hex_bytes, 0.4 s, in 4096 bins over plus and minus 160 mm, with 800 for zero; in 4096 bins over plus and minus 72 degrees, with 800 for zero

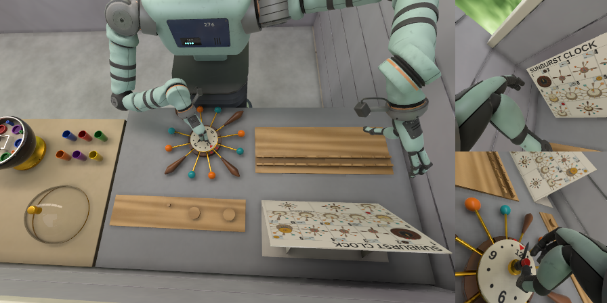R -148 808 378, 0 100 0, 50 0 -87, 11, tips 14 23 91, 14 56 92, 6 36 62. L 340 518 187, 0 100 0, -57 0 82, 81, tips 13 28 92, 18 -107 92, 4 -108 93. Base. Camera 1619, -6 93 36, 100 6 0

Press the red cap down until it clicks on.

7FC7FE865800800800DE680080080080B7F37FF800800800800800800800800800000800800800800800800800800800800800800
